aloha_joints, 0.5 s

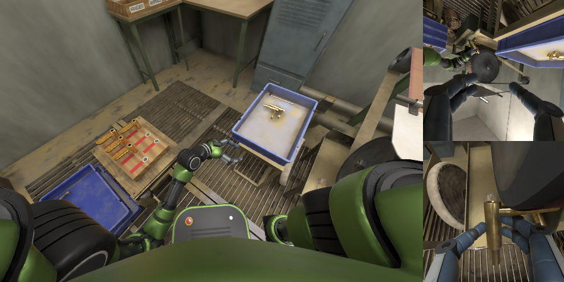R joints 94 -1 97 54 -103 33, 206 -654 489, 47 -48 -74, -69 -72 3, 20, tips 0 -19 145, 12 19 146, -12 18 146. L joints -31 -10 126 27 -47 -127, 394 -148 695, -6 -93 -35, 100 -5 -4, 52, tips 0 35 145, 12 -34 146, -12 -34 147. Torso joints 292. Base. Head -4 58. Camera 100 -7 1284, 53 -4 -85, -7 -100 0
[-0.546, -0.167, 2.197, 0.463, -0.826, -2.211, 0.41, 0.000, 0.035, 0.145, 0.012, -0.034, 0.146, -0.012, -0.034, 0.147, 1.644, -0.012, 1.692, 0.951, -1.791, 0.572, 0.16, 0.000, -0.019, 0.145, 0.012, 0.019, 0.146, -0.012, 0.018, 0.146, 0.292, 0.000, 0.000, 0.000, -0.070, 1.012]

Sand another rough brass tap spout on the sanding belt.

[-0.545, -0.168, 2.197, 0.464, -0.825, -2.212, 0.42, 0.000, 0.035, 0.146, 0.012, -0.035, 0.146, -0.012, -0.035, 0.147, 1.643, -0.014, 1.699, 0.948, -1.792, 0.570, 0.05, 0.000, 0.010, 0.131, 0.012, -0.010, 0.131, -0.012, -0.007, 0.134, 0.292, 0.000, 0.000, 0.000, -0.071, 1.012]
